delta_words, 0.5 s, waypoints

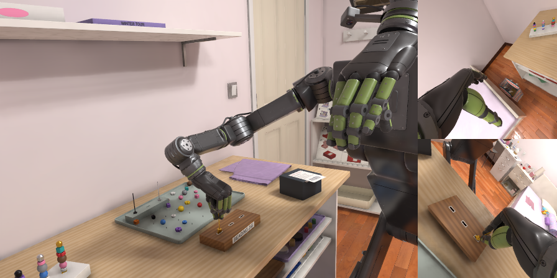R 2 426 869, -2 100 3, 94 2 -33, 0, tips 15 36 125, 17 50 125, 6 43 70, -10 40 63, -21 40 57. L 213 108 458, 0 100 0, 85 0 53, 96, tips 15 12 123, 21 -106 124, 4 -106 125, -13 -107 122, -28 -104 102. Base. Camera 511, -2 22 97, 100 7 0

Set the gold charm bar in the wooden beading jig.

R left 1 down 4 tipaway 0t502505498i500500500m500500500r500500500l500500500 L right 0 B500500500
